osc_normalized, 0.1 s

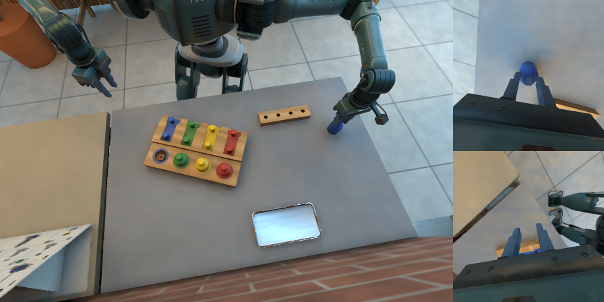R 361 -201 172, 0 0 -100, -100 -3 0, 32. L 209 593 62, 1 -1 -100, 54 -84 1, 33. Base. Camera 694 323 728, -36 -13 -92, -28 96 -3

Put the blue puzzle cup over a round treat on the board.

[0.000, 0.000, 0.000, 0.000, 0.000, 0.000, 0.41, 0.001, -0.002, -0.007, 0.000, 0.000, 0.000, 0.78, 0.000, 0.000, 0.000]
